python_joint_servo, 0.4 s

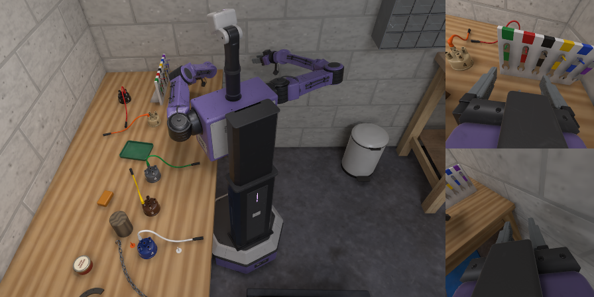R joints 78 101 92 115 -66 -19 -19, 549 -412 154, 85 33 -42, 37 -93 0, 36. L joints 105 -20 39 53 -57 -122 168, 628 80 122, 44 83 -35, 88 -47 -1, 94. Torso joints 679. Base. Camera -883 459 1186, 62 -26 -74, -44 -90 -6
right.servo_j([1.362, 1.754, 1.604, 2.011, -1.147, -0.325, -0.336])
right.gripper.move(0.036)
left.servo_j([1.839, -0.343, 0.675, 0.932, -0.990, -2.123, 2.932])
left.gripper.move(0.094)
torso.move(0.679)
base.move(0.000, 0.000, 0.000)

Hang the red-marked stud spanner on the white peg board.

right.servo_j([1.363, 1.755, 1.604, 2.011, -1.145, -0.325, -0.338])
left.servo_j([2.172, -0.027, 0.862, 1.313, -0.839, -2.010, 2.816])
